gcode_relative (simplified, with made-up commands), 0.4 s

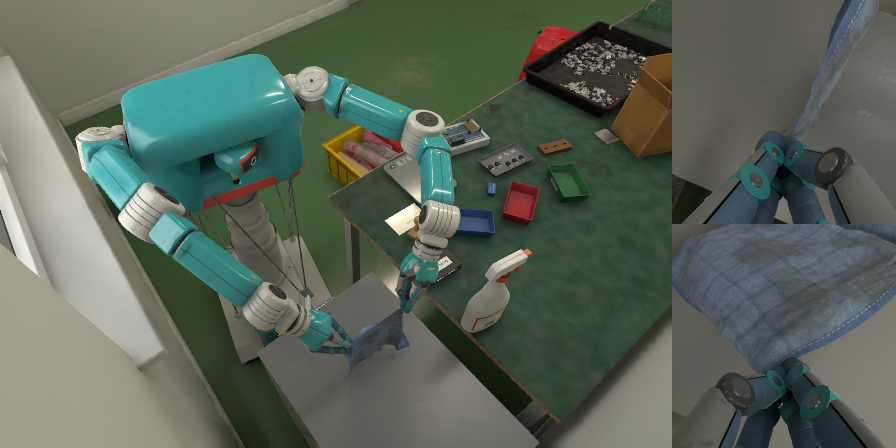R 662 78 874, 35 59 -73, 73 31 60, 0, tips 0 -2 123, 6 0 128, 0 4 127, -7 0 128. L 634 242 873, 33 -49 -81, -26 -87 42, 0, tips 0 4 124, 8 0 128, 0 -6 128, -5 0 127. Camera 1002 -49 1756, -58 22 -79, 41 91 -5

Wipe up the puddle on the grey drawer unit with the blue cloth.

T1 G91 G1 X25.8 Y8.9 Z-20.2 A0.1 B-5.7 C-4.6 S0.0
T2 G91 G1 X28.5 Y7.8 Z-19.5 A0.2 B-0.3 C-0.1 S0.0
